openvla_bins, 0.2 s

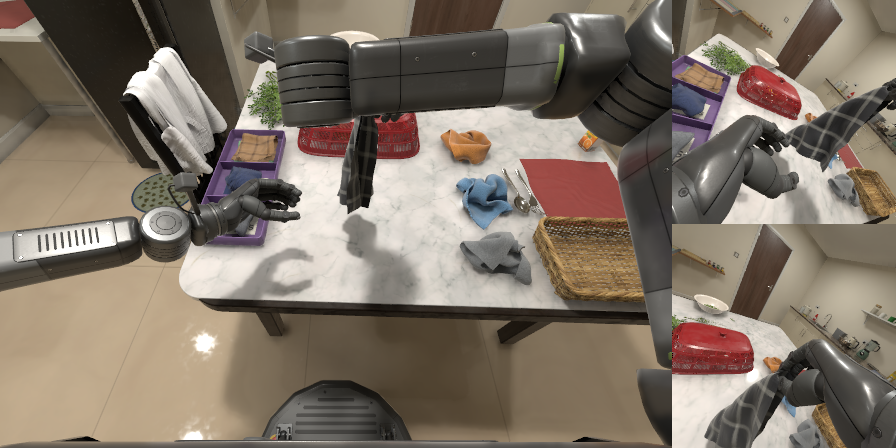R 54 -181 479, 12 21 97, 58 -81 10, 0, tips 16 50 120, 22 59 125, 4 54 124, -13 53 122, -28 55 109. L -82 -38 575, 95 17 27, 6 74 -67, 40, tips 15 -19 124, 22 -74 126, 4 -75 125, -13 -75 122, -27 -77 109. Base. Head 0 52. Camera 639, 0 -60 -80

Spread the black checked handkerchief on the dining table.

127 126 131 128 140 143 0 128 128 128 128 128 128 128 128 128 128 127 128 128 128 128 134 125 130 124 126 112 108 128 128 128 128 128 128 128 128 128 128 128 128 128 128 128 128 128 128 128 128
